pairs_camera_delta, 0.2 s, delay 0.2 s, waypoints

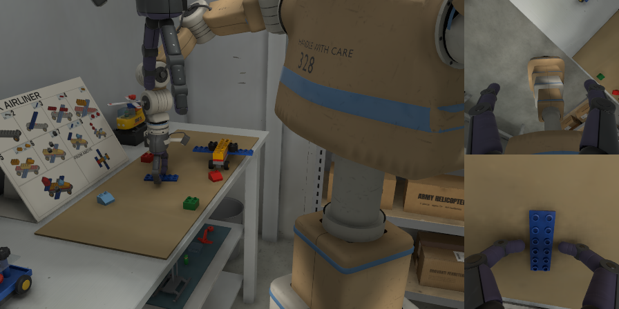R -206 74 1244, -1 93 36, -5 36 -93, 45, tips 0 -31 130, 0 31 130. L -93 -86 578, 0 93 36, -42 -33 85, 126, tips 0 75 146, 0 -74 147. Base. Camera 1326, 0 -93 -36

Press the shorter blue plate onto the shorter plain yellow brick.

R: position x=+0 y=+0 z=+1 rotation rx=-0.3 ry=+0.1 rz=+0.1 grip=-14 thumb thumb_x=+0 thumb_y=+7 thumb_z=+0 index index_x=+0 index_y=-7 index_z=+0 | L: position x=+0 y=+0 z=+0 rotation rx=+0.0 ry=+0.0 rz=+0.1 | base forward=+1 left=+1 turn_left=+0.0
